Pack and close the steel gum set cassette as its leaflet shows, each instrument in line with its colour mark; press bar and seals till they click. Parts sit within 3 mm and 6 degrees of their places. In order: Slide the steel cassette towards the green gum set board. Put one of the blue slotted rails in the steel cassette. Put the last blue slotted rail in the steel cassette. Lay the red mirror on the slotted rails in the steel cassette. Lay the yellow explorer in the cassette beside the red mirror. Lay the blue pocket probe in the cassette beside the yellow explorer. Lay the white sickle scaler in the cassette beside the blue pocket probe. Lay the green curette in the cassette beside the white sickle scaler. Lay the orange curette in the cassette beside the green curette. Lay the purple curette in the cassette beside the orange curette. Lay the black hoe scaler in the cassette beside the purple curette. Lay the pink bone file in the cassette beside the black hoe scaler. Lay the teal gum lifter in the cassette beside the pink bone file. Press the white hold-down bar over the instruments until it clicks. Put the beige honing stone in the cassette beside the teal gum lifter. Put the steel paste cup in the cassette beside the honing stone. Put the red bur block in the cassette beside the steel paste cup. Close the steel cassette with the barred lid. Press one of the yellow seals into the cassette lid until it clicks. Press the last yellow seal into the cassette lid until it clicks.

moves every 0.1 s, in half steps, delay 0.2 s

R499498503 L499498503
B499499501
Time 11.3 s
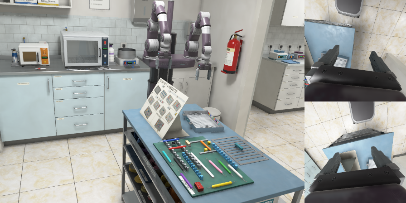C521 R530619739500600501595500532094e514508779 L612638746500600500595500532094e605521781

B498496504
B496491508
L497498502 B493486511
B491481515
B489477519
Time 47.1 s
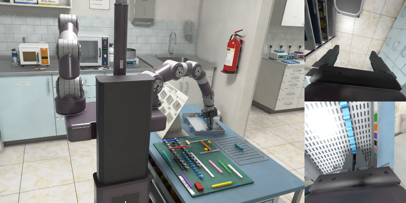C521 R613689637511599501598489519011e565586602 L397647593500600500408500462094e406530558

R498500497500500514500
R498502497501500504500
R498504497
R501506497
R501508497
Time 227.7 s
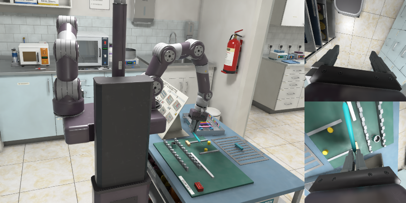C521 R575669579482598494402482491011e557550569 L398647588500600500407500463094e407531551

R546498544504540495500
R545498542504538495500
R545498542505538497500
R546496544505538497500
R544496545506538498500
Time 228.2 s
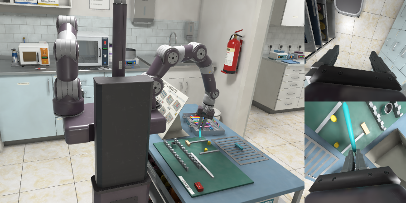C521 R588670591485599503405484526011e561555572 L398647588500600500407500463094e407531551

R544498545506538498500
R545498547506540498500
R541498547504540499500
R539496549506538501500
R540496550506538501500
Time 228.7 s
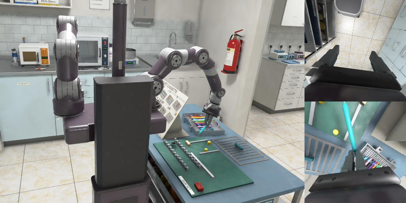C521 R598669603487599511418484555011e565561576 L398647588500600500407500463094e407531551

R538498551508538502500
R536500551507538503500
R536500551507538503500
R536504551507538503500
R536510551508538504500
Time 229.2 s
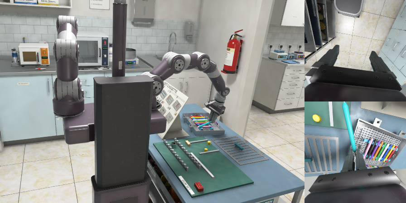C521 R610670619490598520446478581011e568569580 L398647588500600500407500463094e407531551

R535518549509538506500
R531524544509538506500
R526532536508534504500
R518536524507528503500
R509534513506518501500
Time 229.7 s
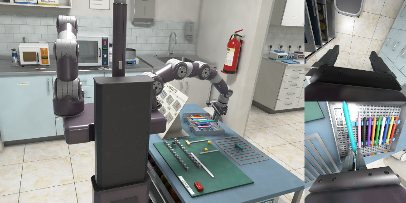C521 R618677631492596528476471593011e572583584 L398647588500600500407500463094e407531551

R503530505
R500518500
R499506498500500500500
hold
hold
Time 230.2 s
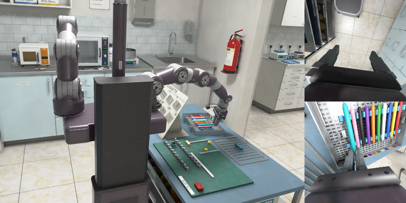C521 R619682633494595530482469593011e572590585 L398647588500600500407500463094e407531551

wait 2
R498496497
hold
R499496496
hold
R498498497
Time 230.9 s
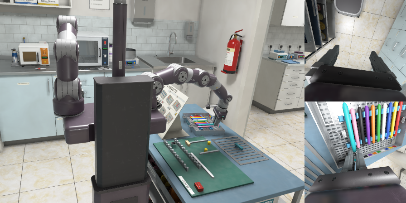C521 R619682632494595530482470593011e572590585 L398647588500600500407500463094e407531551

hold
hold
R499496498
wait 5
R499498498
R500502500
R501506502
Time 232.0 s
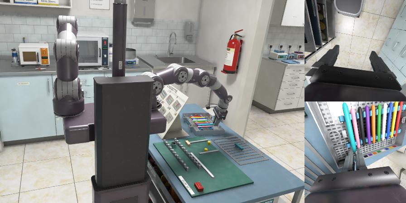C521 R619682632494595530482470593011e572590585 L398647588500600500407500463094e407531551

R498508501
R500508500
R499508498
R499506498
R499506498
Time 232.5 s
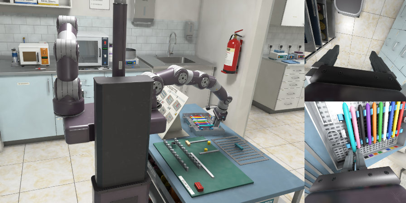C521 R620685633494595530482470593011e573594585 L398647588500600500407500463094e407531551

R498508497
R498508497
R499508498
R499508498
R496506498
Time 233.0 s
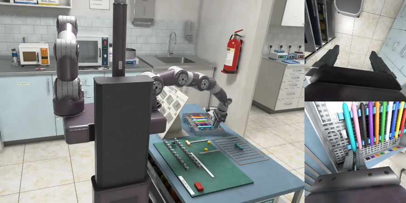C521 R620687633493595530482469593011e573597585 L398647588500600500407500463094e407531551

R498504497
hold
hold
hold
hold
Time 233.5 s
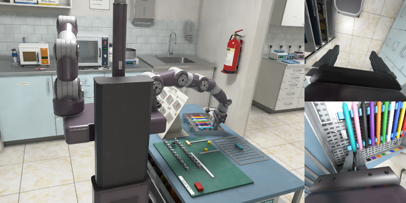C521 R620689633494595530482469593011e572598585 L398647588500600500407500463094e407531551

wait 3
R499496498500500500515
R499496498500500500504
R498496497
hold
R499488496
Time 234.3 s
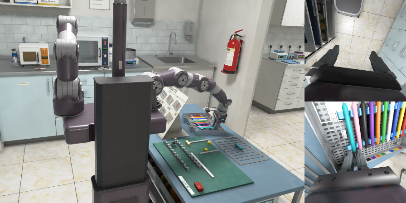C521 R620688633494595530482470593015e572597585 L398647588500600500407500463094e407531551

R499474491
R500456481500504500500
R499438469497510502500
R495432453491520501500
R487440437486528500500
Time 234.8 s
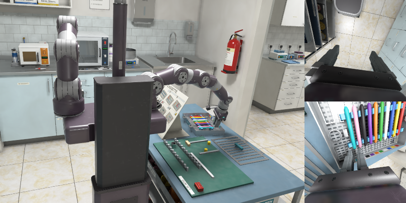C521 R620678628495596529487471595015e573587583 L398647588500600500407500463094e407531551

R481454427482532498525
R476470420478532495500
R472482418477532494500
R468490415478532495500
R465494410482534498500
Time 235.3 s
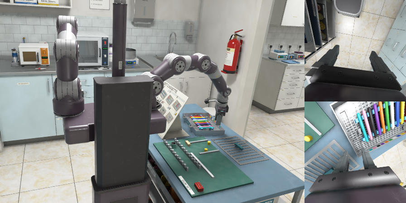C521 R615670611505599514511485598040e568565578 L398647588500600500407500463094e407531551

R459498405488538500500
R453500404495540503500
R451500403498540504500
R448498403498540504500
R446498404499540506500
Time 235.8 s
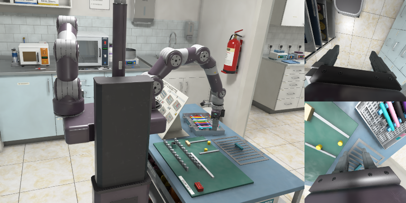C521 R605669587507600504543493590040e564555569 L398647588500600500407500463094e407531551

R444500408499540506500
R441500410499540506500
R439500411499538506500
R436502410499540506500
R436504410498540504500
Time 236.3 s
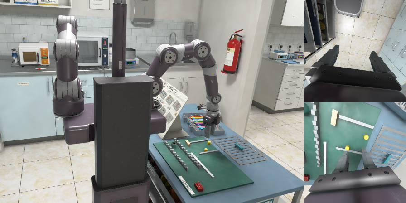C521 R589669561504600502574496567040e561548556 L398647588500600500407500463094e407531551

R437510412498540504500
R440518420499538506500
R448530431499532506500
R463534450498524504500
R479534471e503532479 Le500498500
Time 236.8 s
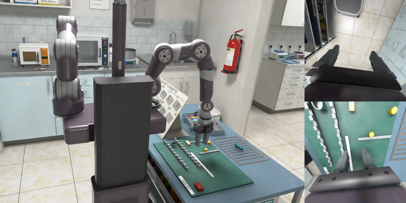C521 R575673542501600501591499541040e560548542 L398647588500600500407500463094e407531551

R490526488e496526491 Le500498500
hold
hold
R499498498
hold
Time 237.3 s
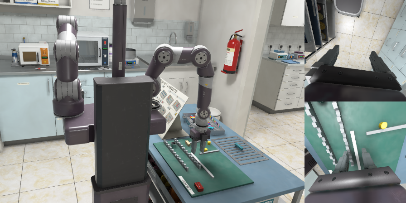C521 R573679538500600500593500536040e560553540 L398647588500600500407500463094e407531551

hold
hold
hold
R498500501
hold
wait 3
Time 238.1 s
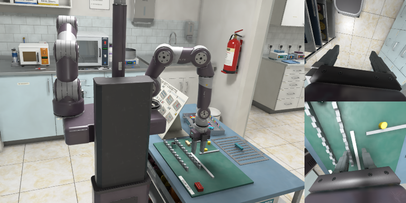C521 R573679538500600500593500537040e560553540 L398647588500600500407500463094e407531551

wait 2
R497508499500500500477
R497520499
R498530501
R500534500500500500500
R499532498
R497528499
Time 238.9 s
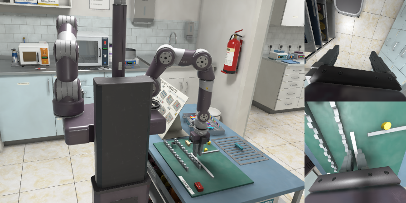C521 R573685539500600500593501537017e563559540 L398647588500600500407500463094e407531551

R497522499
R499514498
hold
hold
R498498501
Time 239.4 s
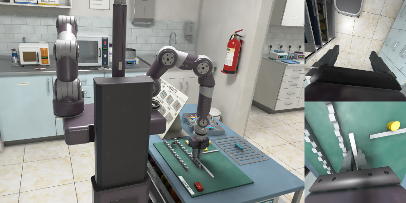C521 R573690538499600500593501536017e564564539 L398647588500600500407500463094e407531551

R498500501500500500483
hold
R499498498
Re473506503
hold
hold
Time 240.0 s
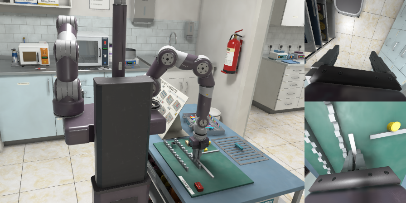C521 R572691539499600500593501536011e563564540 L398647588500600500407500463094e407531551

Re479502504
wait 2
R498482501
R498464501
R498448501500496500500
R501440504500488500500
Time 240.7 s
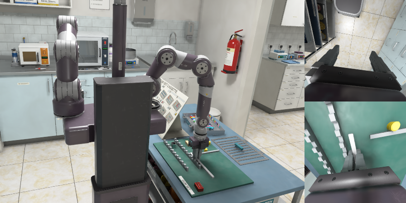C521 R573687539500600500593500536011e562561540 L398647588500600500407500463094e407531551

R505442511500478500500
R509452521499468498500
R513462530501462497500
R515470538501460497500
R519478540499462498500
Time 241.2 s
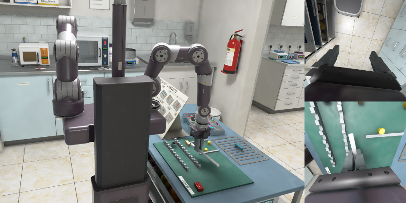C521 R574674543501600500583499556011e556549544 L398647588500600500407500463094e407531551

R519484543499462498500
R520488545501462497500
R521490546501462497500
R521494546501462497500
R521496546501462497500
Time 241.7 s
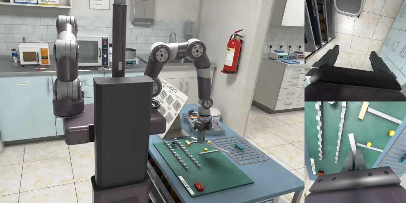C521 R579670553503600500561498580011e555547551 L398647588500600500407500463094e407531551

R519498547501462497500
R518498546501462497500
R518496546501462497500
R518496546501462497500
R518498546501464497500
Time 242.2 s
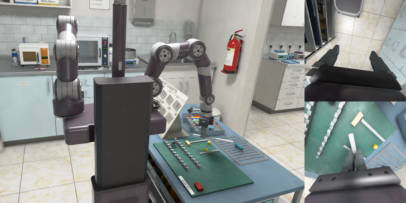C521 R585670566505600501529498596011e556548559 L398647588500600500407500463094e407531551

R516498547501462497500
R516498547501462497500
R516498547499462496500
R515496548499462496500
R514496546499462496500
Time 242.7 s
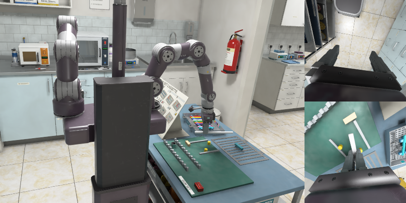C521 R590670580507600502490498600011e557551566 L398647588500600500407500463094e407531551

R514498546502464496500
R514498546501464497500
R513496549499462496500
R513496549499462496500
R512498547499462496500
